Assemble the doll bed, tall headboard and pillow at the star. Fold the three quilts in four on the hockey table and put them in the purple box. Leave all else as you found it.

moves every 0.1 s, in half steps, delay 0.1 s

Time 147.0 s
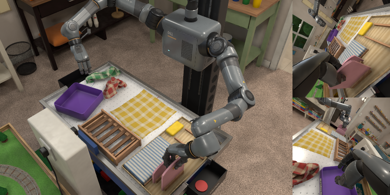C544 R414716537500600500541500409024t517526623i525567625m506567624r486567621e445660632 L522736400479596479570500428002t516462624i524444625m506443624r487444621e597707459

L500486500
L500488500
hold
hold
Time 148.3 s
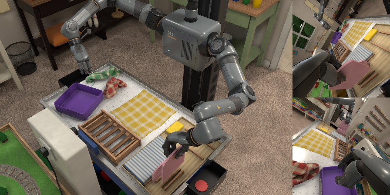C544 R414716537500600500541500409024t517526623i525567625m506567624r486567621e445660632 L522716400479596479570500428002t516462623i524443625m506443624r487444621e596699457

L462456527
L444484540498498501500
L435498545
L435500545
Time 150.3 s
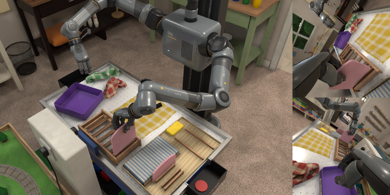C544 R414716537500600500541500409024t517526623i525567625m506567624r486567621e445660632 L470723437479595479571500430002t517462623i524443625m506443624r487444621e571706459

hold
L500498500
Lr500504498
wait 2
L500500500500502500500
L498502501499504498500
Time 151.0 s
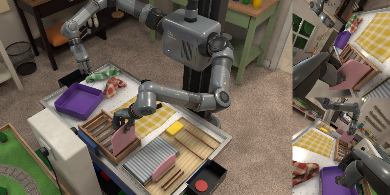C544 R414716537500600500541500409024t517526623i525567625m506567624r486567621e445660632 L470724437479595478571500430002t517462624i524443625m506444624r487445620e572707460

L498504501501506497500
L499504503501506497500
L499504503501506497500
L499502503499504498500
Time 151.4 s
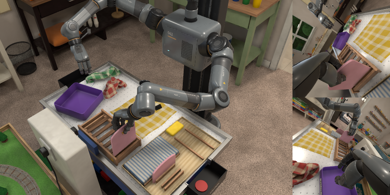C544 R414716537500600500541500409024t517526623i525567625m506567624r486567621e445660632 L470724437480596480569499427002t517462624i524443625m506444624r487445620e570706460

L500500500499502498500
hold
hold
hold
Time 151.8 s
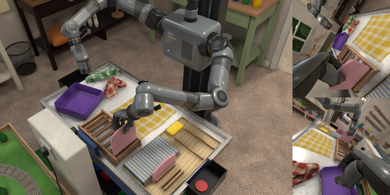C544 R414716537500600500541500409024t517526623i525567625m506567624r486567621e445660632 L469725438481596480567498426002t517462624i524443625m506444624r487445620e569706460

L503500501
L503502501
L503506501
L501508502
L500510500
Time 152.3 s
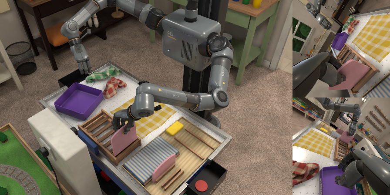C544 R414716537500600500541500409024t517526623i525567625m506567624r486567621e445660632 L470726438481596480567498426002t517462624i524443625m506444624r487445620e570706460

L500510500
L500510500
L501510502
L501510502
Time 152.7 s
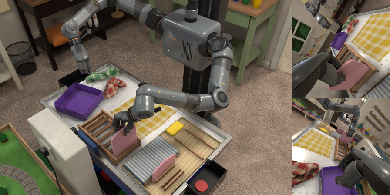C544 R414716537500600500541500409024t517526623i525567625m506567624r486567621e445660632 L470728438481596480567498426002t517462624i524443625m506444624r487445620e570707460

L500510500
L500508500
L500510500
L500510500
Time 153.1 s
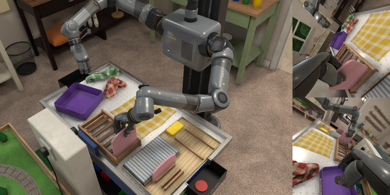C544 R414716537500600500541500409024t517526623i525567625m506567624r486567621e445660632 L470730438481596480567498426002t517462624i524443625m506444624r487445620e570708460

L500510500
L502510499
L503510501
L501510502
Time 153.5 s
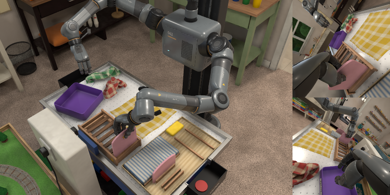C544 R414716537500600500541500409024t517526623i525567625m506567624r486567621e445660632 L470733438481596480567498426002t517462624i524443625m506444624r487445620e571709461

L500510500
L500510500
L500508500
L500508500
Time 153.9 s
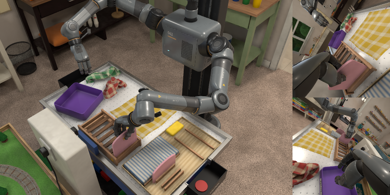C544 R414716537500600500541500409024t517526623i525567625m506567624r486567621e445660632 L470735438481596480567498426002t517462624i524443625m506444624r487445620e571711461

L500510500
L501510502
L500500500
Lt504470486r500503499
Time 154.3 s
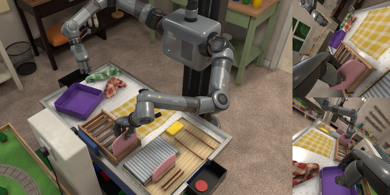C544 R414715537500600500541500409024t517526623i525567625m506567624r486567621e445660632 L470736438480596479567498426002t517462624i524443625m506444624r487445620e571711461

L500500500
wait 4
L500502500
L500506500
L500508500
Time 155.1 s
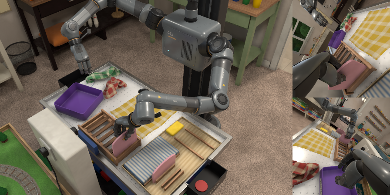C544 R414715537500600500541500409024t517526623i525567625m506567624r486567621e445660632 L470736438481596480567498426002t516462624i524443625m506443624r487444621e571711461

L500510500
L500514500
L500516500
L502516499
hold
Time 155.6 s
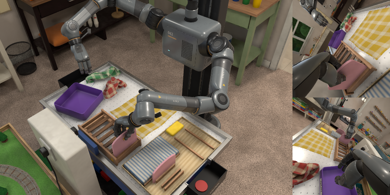C544 R415715537500600500541500409024t517526623i525567625m506567624r486567621e445660632 L470736438480596479567498426002t516462623i524443625m506443624r487444621e571711461

hold
L500510500t504474489i499516494
L500504500t501489497i499507498m500503499r500501499
L500502500t500501500i500499500m500499500r500499500
L502502499
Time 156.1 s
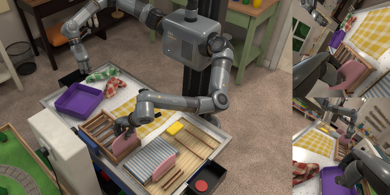C544 R414716537500600500541500409024t517526623i525567625m506567624r486567621e445660632 L470736438481596480567498426003t516463624i524443625m506443624r487444621e571711461

Lt500501500i500498500m500498500r500498500
Lt500501500i500498500m500498500r500497500
L500496500t500504500i500496500m500495500r500495500
L500490500t501510499i501492499m500492500r499492500
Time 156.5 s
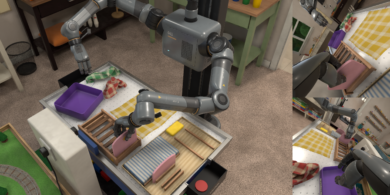C544 R414715537500600500541500409024t517526623i525567625m506567624r486567621e445660632 L470736438481596480567498426008t516465624i525440625m506441624r486441621e571711461

L500480500t501508499i501494499m500494500
L500472500t501505500i500496500
L498462501t500501500
L500460500
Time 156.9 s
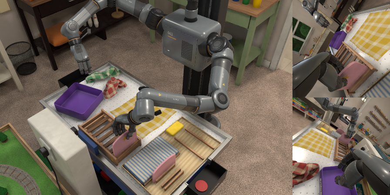C544 R414715537500600500541500409024t517526623i525567625m506567624r486567621e445660632 L470730438481596480567498426023t517473624i525434625m506434624r486434621e570709460

L500474500
L500490500
hold
hold
